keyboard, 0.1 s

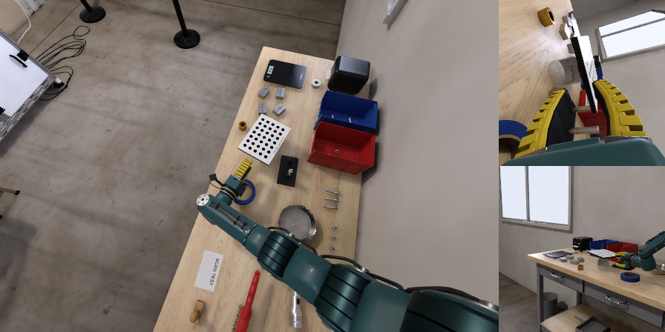R -4 717 286, 51 14 85, 7 -99 12, 37. Base. Camera 822, 0 93 36, 100 0 0

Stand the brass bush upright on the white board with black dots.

> a1 s1 x1
